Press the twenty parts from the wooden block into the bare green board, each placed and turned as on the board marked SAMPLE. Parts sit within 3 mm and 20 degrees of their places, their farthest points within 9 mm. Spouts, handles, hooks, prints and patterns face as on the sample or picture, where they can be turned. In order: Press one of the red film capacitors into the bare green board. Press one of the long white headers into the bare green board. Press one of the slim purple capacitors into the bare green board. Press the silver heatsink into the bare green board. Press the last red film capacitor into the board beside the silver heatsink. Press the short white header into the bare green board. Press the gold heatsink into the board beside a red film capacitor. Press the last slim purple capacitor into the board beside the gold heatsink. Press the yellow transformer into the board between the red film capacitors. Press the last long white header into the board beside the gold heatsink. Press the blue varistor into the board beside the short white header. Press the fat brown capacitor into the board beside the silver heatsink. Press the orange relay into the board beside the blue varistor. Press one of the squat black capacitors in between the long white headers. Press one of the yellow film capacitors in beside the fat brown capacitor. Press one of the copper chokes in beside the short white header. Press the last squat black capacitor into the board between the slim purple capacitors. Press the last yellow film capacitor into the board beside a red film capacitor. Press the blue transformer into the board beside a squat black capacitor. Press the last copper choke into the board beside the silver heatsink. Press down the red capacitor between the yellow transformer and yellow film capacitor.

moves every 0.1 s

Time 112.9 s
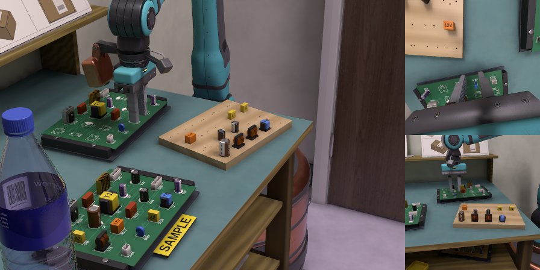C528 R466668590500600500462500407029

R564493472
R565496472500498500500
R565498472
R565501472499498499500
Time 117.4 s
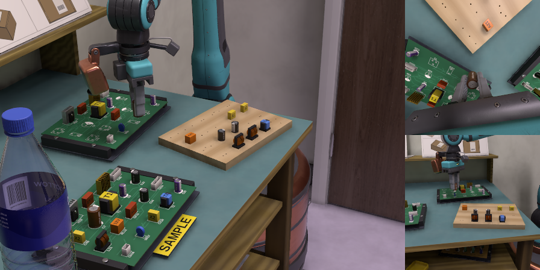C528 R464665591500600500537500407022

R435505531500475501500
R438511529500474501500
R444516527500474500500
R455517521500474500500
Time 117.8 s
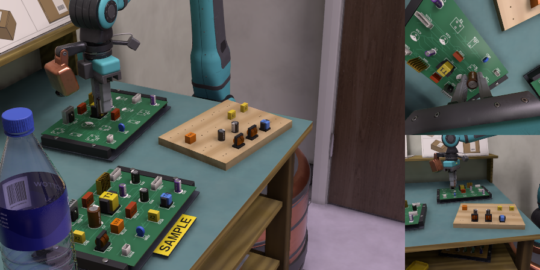C528 R440668601500600500565500424022

R467515516500472500500
R481509509500462501500
R492504505500451501500
R498500502500442501500
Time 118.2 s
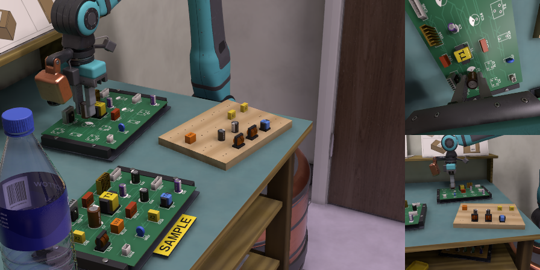C528 R432672604500600500586500448022

R500499501500439500500
R500499501500438500500
R500499501500437499500
R501499501500437499500
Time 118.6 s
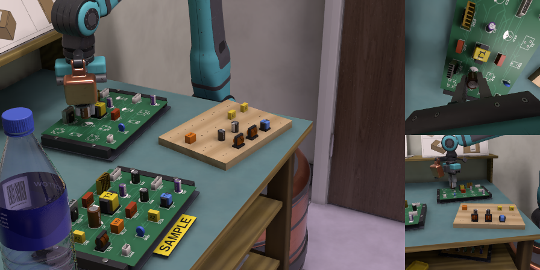C528 R431672605500600500597500523022

R501499501500437499500
R501499501500437500500
R500499501500437500500
R500498501500437500500
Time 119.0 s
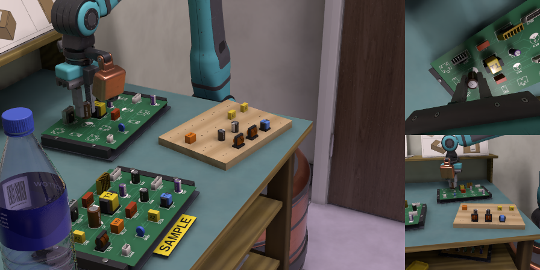C528 R431672605500600500558500581022

R500498501500441500500
R500499501500457500500
hold
hold
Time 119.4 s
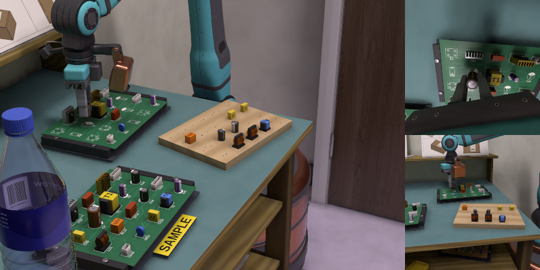C528 R431672605500600500508500600022

R501499500500498500500
hold
hold
hold
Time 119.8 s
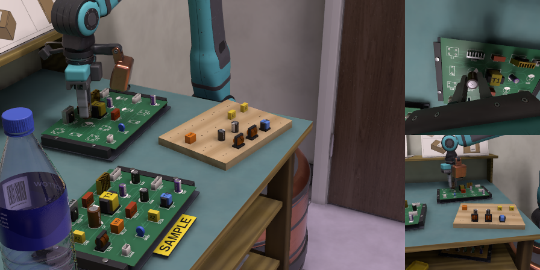C528 R431672605500600500506500600022

R500502501
R501505501
R501507501500499500500
R501508501
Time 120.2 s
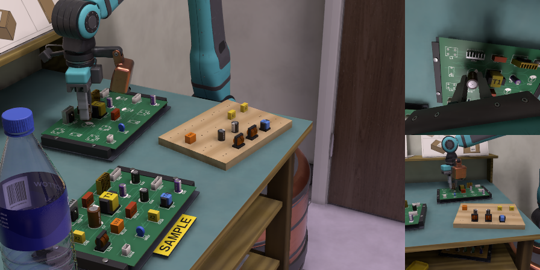C528 R432674605500600500505500600022

R500508501
R500509501
R500508501
R500507501
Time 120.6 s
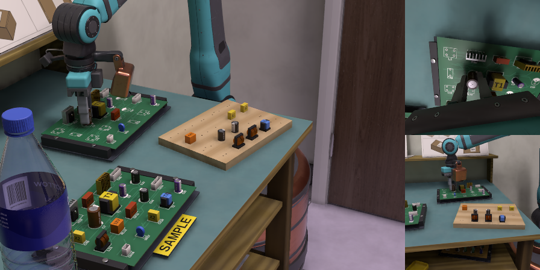C528 R432677605500600500505500600022

hold
R500503501
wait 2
R501500501
R501499501500500500510
R501499501500500500507
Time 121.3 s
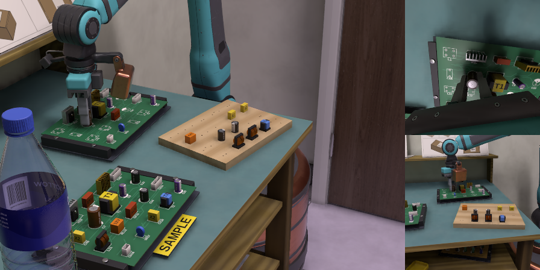C528 R431677605500600500505500600022

hold
hold
R500497501
R500492500
R500484500
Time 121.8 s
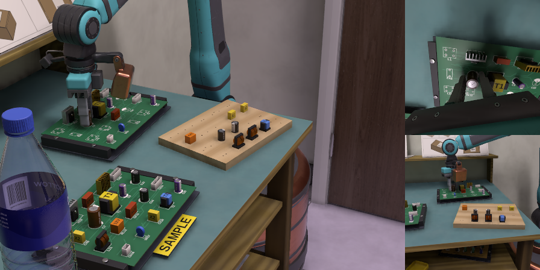C528 R432677605500600500505500600029

R500475501
R502470501500499500500
R508473498500495500500
R518480495500489500500
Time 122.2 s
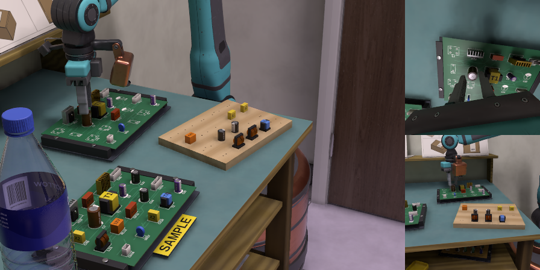C528 R432670605500600500505500600029

R533487490500483500500
R547491486500479500493
R559496482500477500500
R565500479500476500500
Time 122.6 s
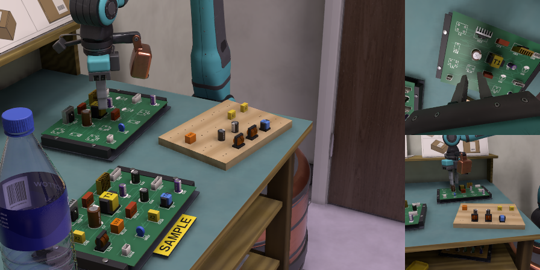C528 R445665601500600500483500599022

R568504478500476500500
R569506478500475499500
R569509479500475499500
R568511479500475499500
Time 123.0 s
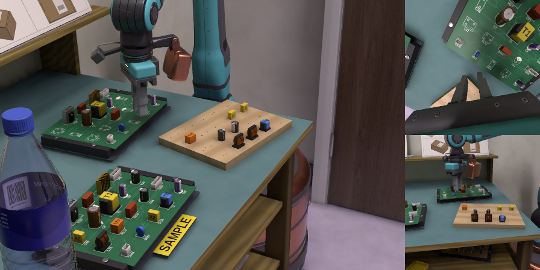C528 R467667594499600501456499590022

R565513480499476499500
R559514482499476499500
R548514486499476499500
R535512490500477499500
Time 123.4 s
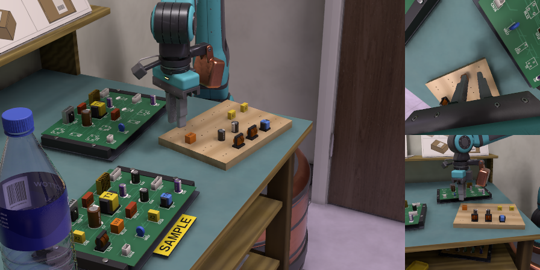C528 R487672588500600500433500575022

R521508494500483500500
hold
hold
hold
